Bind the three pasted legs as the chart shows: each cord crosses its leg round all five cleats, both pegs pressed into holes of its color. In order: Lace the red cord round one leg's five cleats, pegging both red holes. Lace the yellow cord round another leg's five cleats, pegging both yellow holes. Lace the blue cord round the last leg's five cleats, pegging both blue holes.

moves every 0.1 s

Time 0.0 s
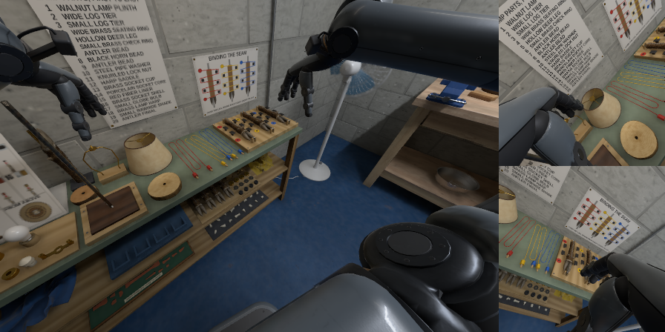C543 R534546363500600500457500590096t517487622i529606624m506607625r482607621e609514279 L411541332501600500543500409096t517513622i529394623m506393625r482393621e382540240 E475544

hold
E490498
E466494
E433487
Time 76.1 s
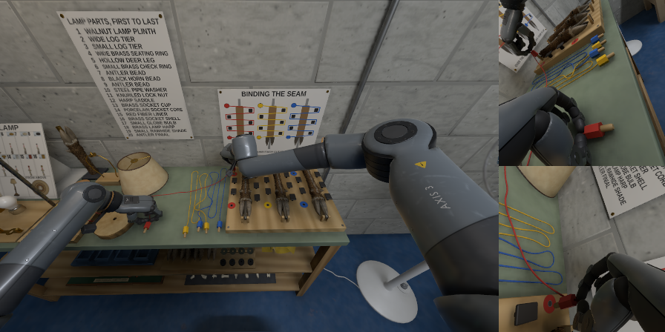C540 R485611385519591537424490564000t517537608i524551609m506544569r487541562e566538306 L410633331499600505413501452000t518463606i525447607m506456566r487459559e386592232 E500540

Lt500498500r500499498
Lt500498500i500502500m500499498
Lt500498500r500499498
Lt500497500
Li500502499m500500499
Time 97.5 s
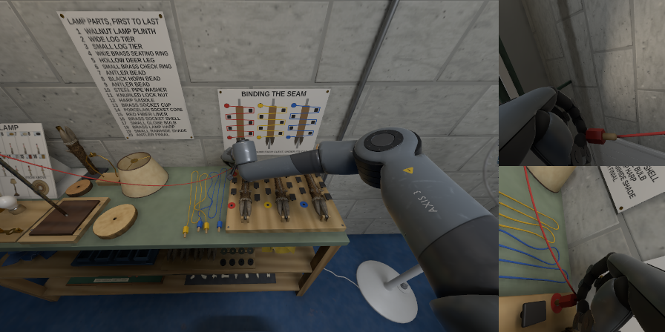C540 R484617387519591537424490564000t517537608i524551609m506544569r487541562e565542307 L320426285413513548476574437000t518462607i524448609m506456569r487459561e381520233 E500540

R500503499
R500505499
R500508499
R501511500
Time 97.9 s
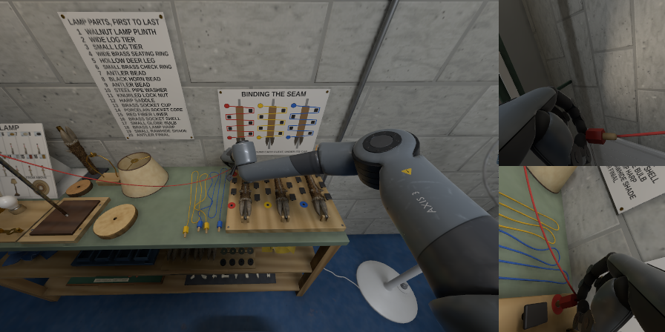C539 R484617387519591538424489564000t518538607i524551608m506544569r487541562e564543308 L320426285413513548476574437000t518462607i524448609m506456569r487459561e381520234 E500540

R503514500t500503499
R505517501499501499500 L501500503
R506520501
R505521501 L501501505
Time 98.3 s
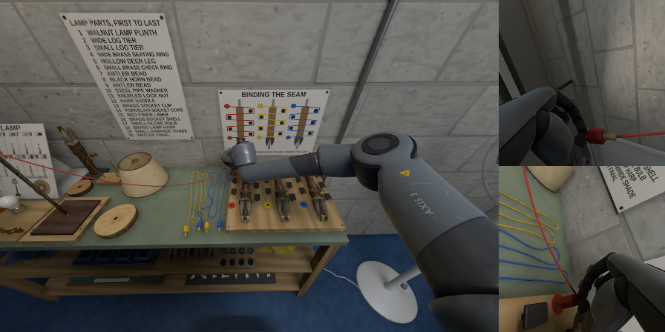C539 R484618388519590538424488564000t517539606i524551606m506544569r487541562e564545308 L320426285413513548476574437000t518462607i524448609m506456569r487459561e381520235 E500540

R505522501
R505522500
hold
hold
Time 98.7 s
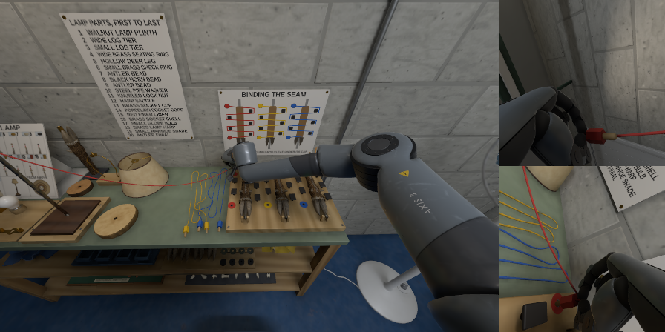C539 R484618388518591538424488564000t517539606i524550605m506544569r487541562e564545308 L320426285413513548476574437000t518462607i524448609m506456569r487459561e381520235 E500540

hold
hold
hold
hold
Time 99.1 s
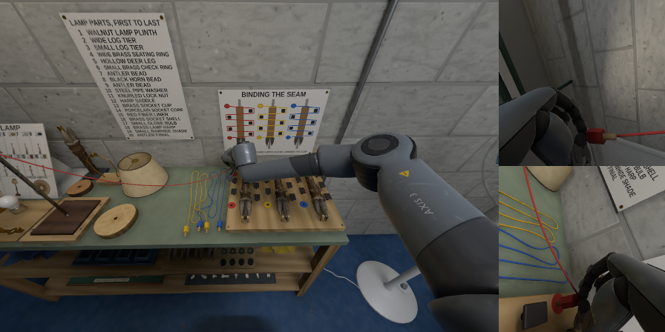C539 R484618388518591538424488564000t517539606i524550605m506544569r487541562e564545308 L320426285413513548476574437000t518462607i524448609m506456569r487459561e381520235 E500540

hold
hold
hold
hold
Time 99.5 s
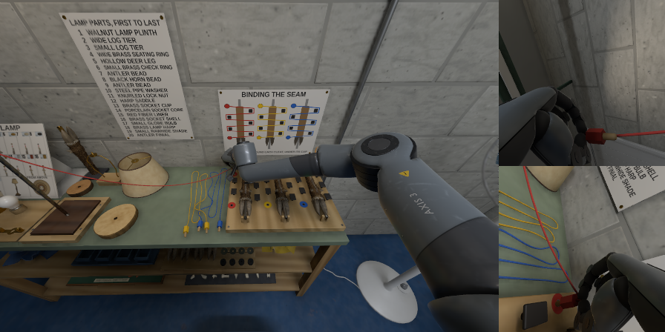C539 R484618388518591538424488564000t517539606i524550605m506544569r487541562e564545308 L320426285413513548476574437000t518462607i524448609m506456569r487459561e381520235 E500540

hold
hold
hold
R505519499 L500501504
